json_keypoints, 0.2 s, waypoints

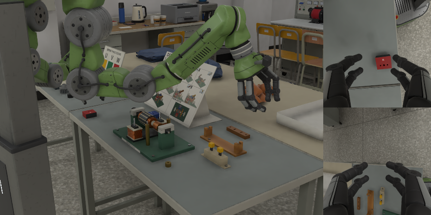R 373 -614 1122, 25 -35 -90, -94 15 -32, 41, tips 19 -29 147, 18 29 147, -18 29 147, -18 -29 147. L 428 353 895, 5 -10 -99, -92 39 -8, 70, tips 19 43 146, 18 -43 146, -18 -43 146, -18 43 146. Base. Camera -551 -1173 1488, 64 69 -34, 72 -69 -2
{"right": {"points": [343.0, -571.5, 1229.7, 402.1, -618.3, 1131.4, 344.7, -609.3, 1111.8], "thumb": [18.5, -28.7, 146.5], "index": [18.4, 28.6, 146.5], "middle": [-18.4, 28.7, 146.5], "ring": [-18.4, -28.8, 146.6]}, "left": {"points": [422.4, 364.4, 1014.4, 386.6, 370.0, 891.6, 469.1, 335.3, 898.7], "thumb": [18.8, 43.2, 146.4], "index": [18.4, -42.6, 146.0], "middle": [-18.4, -42.5, 146.5], "ring": [-18.4, 42.7, 146.1]}, "base": [0.0, 0.0, 0.000]}

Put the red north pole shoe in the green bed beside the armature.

{"right": {"points": [343.2, -571.6, 1229.8, 401.9, -618.5, 1131.4, 345.1, -609.6, 1112.0], "thumb": [18.5, -28.0, 146.5], "index": [18.4, 29.0, 146.6], "middle": [-18.4, 28.9, 146.6], "ring": [-18.4, -29.1, 146.7]}, "left": {"points": [427.4, 403.3, 995.9, 380.9, 396.8, 876.6, 468.4, 375.5, 877.7], "thumb": [18.8, 42.6, 146.4], "index": [18.4, -42.0, 146.0], "middle": [-18.4, -42.6, 146.5], "ring": [-18.4, 42.6, 146.0]}, "base": [0.3, 0.3, 0.000]}
